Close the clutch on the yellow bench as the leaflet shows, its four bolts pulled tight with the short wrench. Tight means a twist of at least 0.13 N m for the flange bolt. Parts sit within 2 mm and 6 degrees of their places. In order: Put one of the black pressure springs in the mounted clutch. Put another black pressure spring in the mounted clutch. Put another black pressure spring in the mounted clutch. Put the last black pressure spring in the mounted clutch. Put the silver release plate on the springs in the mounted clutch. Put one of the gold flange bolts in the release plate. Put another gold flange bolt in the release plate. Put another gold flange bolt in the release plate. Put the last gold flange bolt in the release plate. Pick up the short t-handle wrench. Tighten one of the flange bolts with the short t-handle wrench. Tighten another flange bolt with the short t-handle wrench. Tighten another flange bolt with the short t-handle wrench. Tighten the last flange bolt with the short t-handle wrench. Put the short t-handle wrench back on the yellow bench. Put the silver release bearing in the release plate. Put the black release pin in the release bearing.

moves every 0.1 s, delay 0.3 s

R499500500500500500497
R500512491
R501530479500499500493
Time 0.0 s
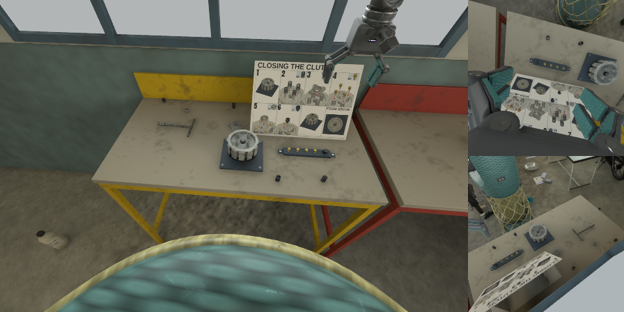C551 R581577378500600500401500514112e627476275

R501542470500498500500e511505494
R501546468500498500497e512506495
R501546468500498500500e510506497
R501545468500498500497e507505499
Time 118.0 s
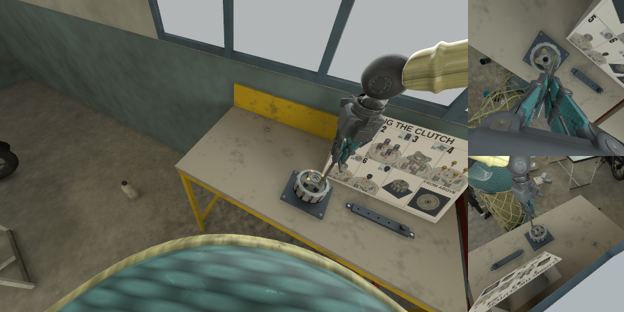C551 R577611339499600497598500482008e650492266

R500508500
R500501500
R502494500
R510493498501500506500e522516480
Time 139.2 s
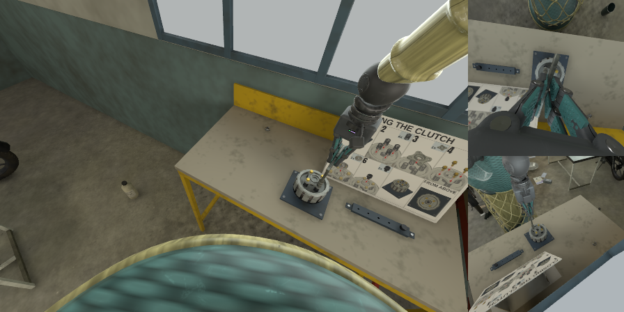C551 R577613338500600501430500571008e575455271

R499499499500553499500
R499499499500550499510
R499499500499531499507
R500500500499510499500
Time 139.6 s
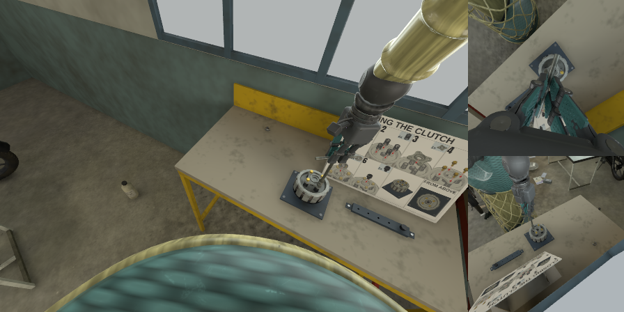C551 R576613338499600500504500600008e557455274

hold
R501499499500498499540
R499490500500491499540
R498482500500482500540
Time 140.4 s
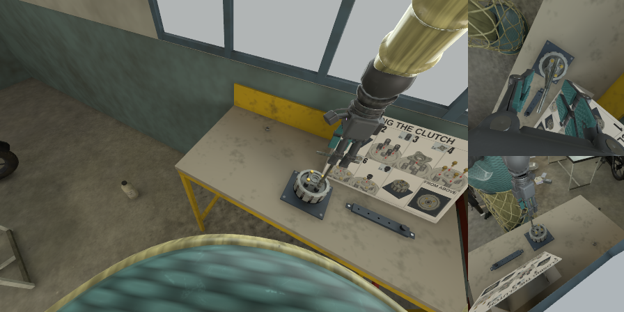C551 R577608338500600500522500598063e546455272

R499499500500445500500
R499499500500446500500
R500500500500446500500
R501500501500446501500e554508493
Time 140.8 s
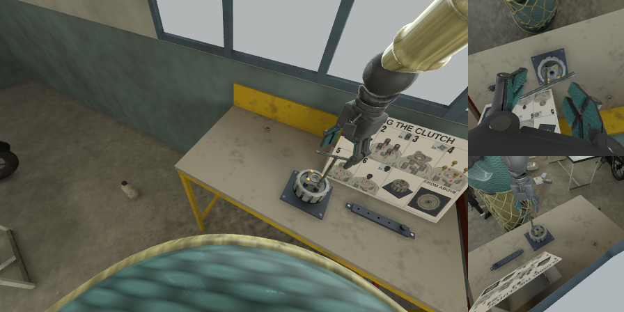C551 R576607338500600500444500583076e566453268

R500500500500446501500
R500500500500446500500
R499500500500445500500e552517495
R499500501500445500500
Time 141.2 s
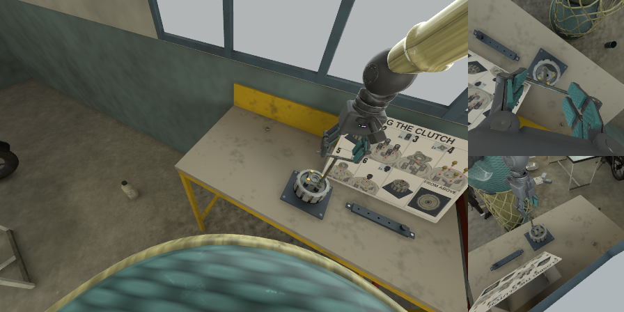C551 R576607338499600499401500514076e587455265

R501500500500446500500
R501500500500446500500e552526496
R499500500500445500500
R499500500500446500500
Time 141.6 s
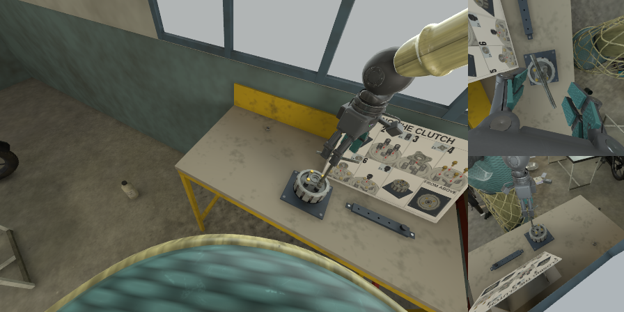C551 R576607338500600499423500436076e610462263

R499500500500446500500
R499500500500446500500e541532500
R500500500500445500500
R501501500500445500500
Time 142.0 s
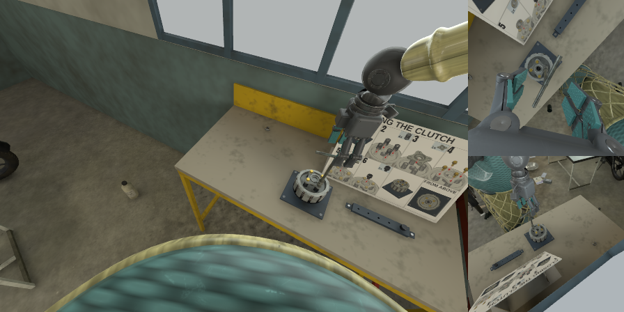C551 R576607338501600500496500400076e630474262

R500500500499446500500e528530502
R498500500499445500500
R499500500500445500500
R500500500500445500500e521526501
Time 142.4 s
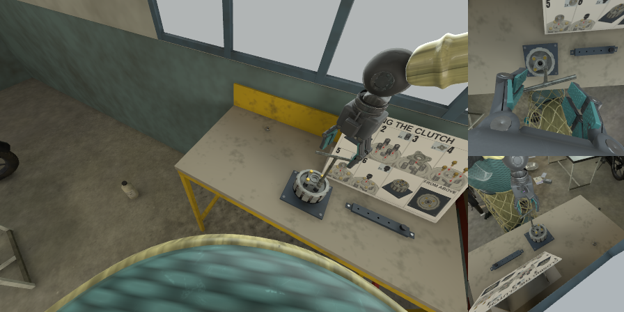C551 R576607338501600500571500430076e646487263

R499500500500447500500
R499500500500450500500
R499500501500468500500
R499500500500488500500
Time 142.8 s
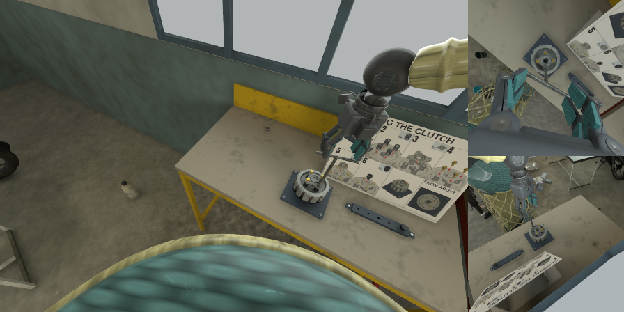C551 R576607338500600500600500505076e657499264

hold
hold
R500510500500492500500e504509505
R500518500500489500460e505513509
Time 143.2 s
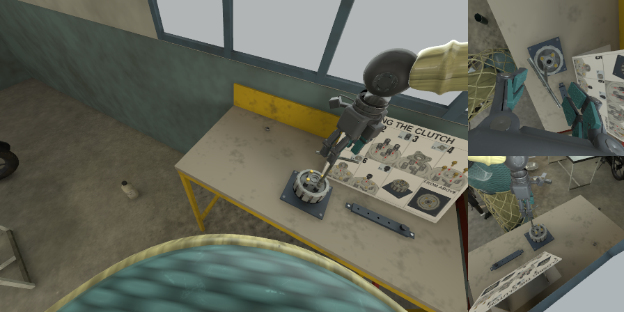C551 R576608338500600501590500543076e660504264

R501515500500512500460
R500505500500539500460
R498499499500551500460
R498498500500553500460e485480499
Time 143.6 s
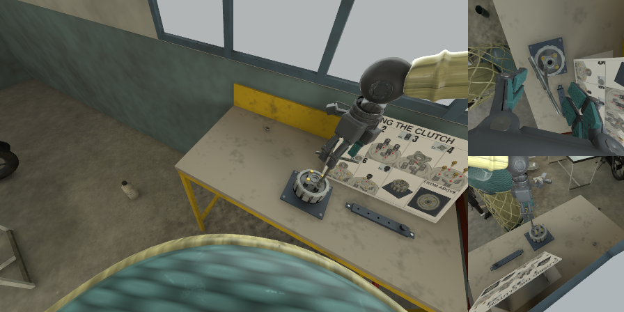C551 R576612338500600501587500549073e661507266

R499499500500553500500
R500500500500554500500
R500500500500554500500e480475500
R499500499501554500500
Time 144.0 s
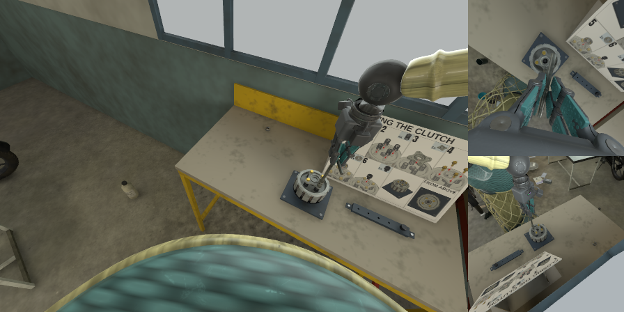C551 R577613338500600500599500485013e656500267

R499500499500554500500
R499500500500554500500e470473501
R499500500500554500500
R499500500500554499500
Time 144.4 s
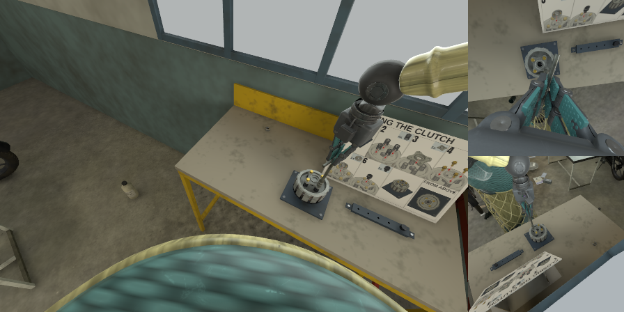C551 R577613338500600500549500413008e647489266

R499499499500553499500e460471503
R499499499499553499500
R500499500499553499500
R500499500499554499500
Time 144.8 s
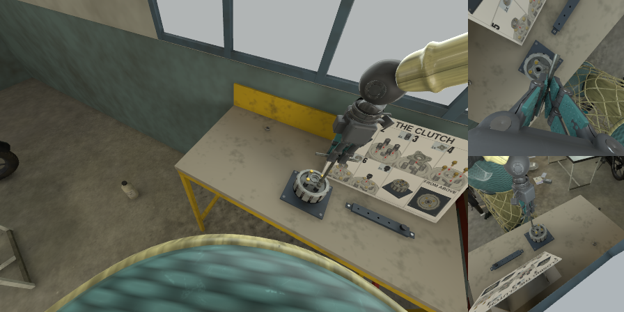C551 R577613338499600500469500405008e633477266

R499499499498554499500
R499499499498554499500e449480507
R500499499498553499500
R500499499498553499500
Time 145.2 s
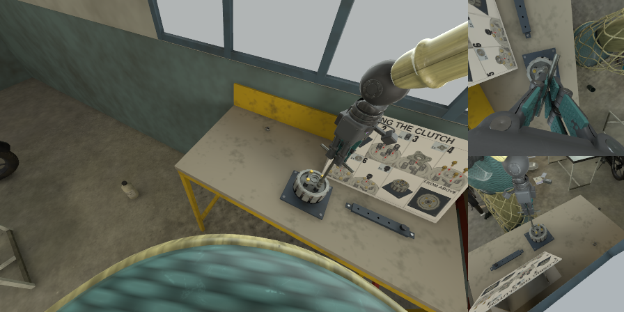C551 R577613338499600501410499457008e614465267

R499499499498554500500
R498499499498554500500e456492508
R499499498498553500500
R499499498499553501500
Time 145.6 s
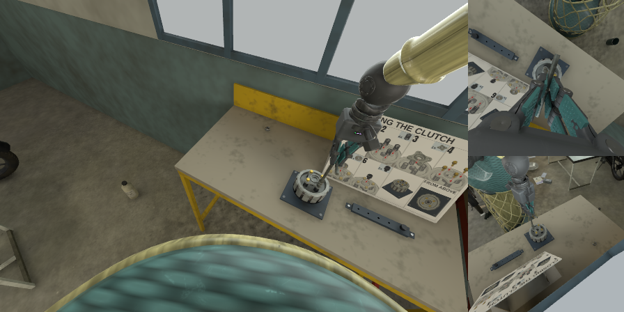C551 R577613338500600501407499536008e592458269

R499499499499553500500
R499499499499554500500
R499499500500553499500e456502507
R499499500500549499510
